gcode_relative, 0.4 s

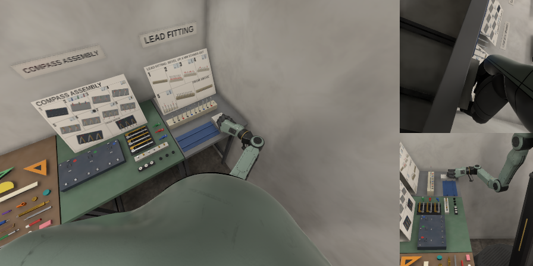R 704 10 829, 93 28 -24, -24 95 18, 0, tips 21 48 129, 25 64 131, 8 52 90, -13 48 79. Base. Head 14 56. Camera 98 17 1532, 54 14 -83, 25 -97 0

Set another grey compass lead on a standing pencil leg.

G91 G1 X0.0 Y0.0 Z0.0 A0.0 B0.0 C0.0 S0.5
M100 (thumb) 0.3 3.2 -1.9
M100 (index) 0.6 -2.0 -2.4
M100 (middle) 0.3 -0.6 -6.5
M100 (ring) 0.0 0.3 -5.1
